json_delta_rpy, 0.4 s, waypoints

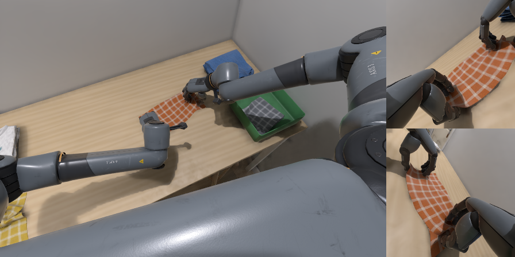R 568 -147 28, 9 2 -100, 57 82 7, 36, tips 17 20 124, 26 73 125, 6 73 124, -15 73 121. L 469 41 25, 8 2 -100, -96 -26 -9, 36, tips 17 -21 123, 26 -74 125, 6 -73 124, -15 -73 121. Base. Camera 111 -17 667, 44 -12 -89, -26 -96 0

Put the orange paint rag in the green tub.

{"right": {"position": {"x": -11.7, "y": 5.5, "z": 67.5}, "rotation": {"roll": -1.9, "pitch": 4.3, "yaw": -14.8}, "thumb": {"thumb_x": -0.3, "thumb_y": 0.0, "thumb_z": 0.4}, "index": {"index_x": 0.1, "index_y": -0.3, "index_z": -0.1}, "middle": {"middle_x": 0.0, "middle_y": 0.6, "middle_z": 0.5}, "ring": {"ring_x": -0.3, "ring_y": 0.1, "ring_z": 0.0}}, "left": {"position": {"x": 26.5, "y": 2.6, "z": 67.6}, "rotation": {"roll": -1.3, "pitch": 5.2, "yaw": -16.8}, "grip": 0.37, "thumb": {"thumb_x": 0.0, "thumb_y": -0.3, "thumb_z": 0.0}, "index": {"index_x": -0.4, "index_y": 0.0, "index_z": 0.0}, "middle": {"middle_x": 0.0, "middle_y": -0.7, "middle_z": -0.6}, "ring": {"ring_x": -0.4, "ring_y": -0.1, "ring_z": 0.0}}}
